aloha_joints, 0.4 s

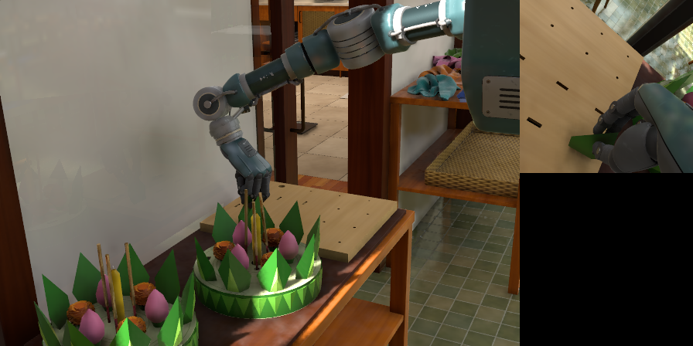R joints 78 15 -110 40 -69 90 23, 593 -146 87, 17 0 -98, -98 0 -17, 5, tips 15 36 124, 24 56 126, 6 56 125, -10 40 66, -21 39 60. Torso joints 824. Base. Camera -67 937 601, 47 -81 -34, -87 -49 -4
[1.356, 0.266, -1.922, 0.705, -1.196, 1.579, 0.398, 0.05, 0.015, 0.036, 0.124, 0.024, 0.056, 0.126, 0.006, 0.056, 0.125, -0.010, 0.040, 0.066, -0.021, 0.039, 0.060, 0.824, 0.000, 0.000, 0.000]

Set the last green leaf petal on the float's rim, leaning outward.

[1.368, 0.274, -1.920, 0.722, -1.194, 1.586, 0.408, 0.00, 0.015, 0.041, 0.123, 0.023, 0.053, 0.125, 0.006, 0.054, 0.124, -0.010, 0.040, 0.063, -0.021, 0.039, 0.057, 0.824, 0.000, 0.000, 0.000]
